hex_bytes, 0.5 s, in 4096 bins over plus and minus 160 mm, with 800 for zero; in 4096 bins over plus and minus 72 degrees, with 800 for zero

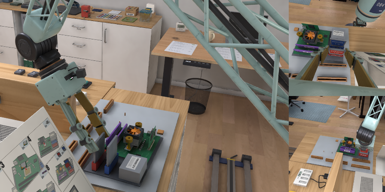R -111 565 807, 54 82 -18, -31 0 -95, 69. Base. Camera 682, 3 45 89, 100 -7 0

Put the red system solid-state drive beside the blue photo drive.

7F880A7F98068018048CA800800800
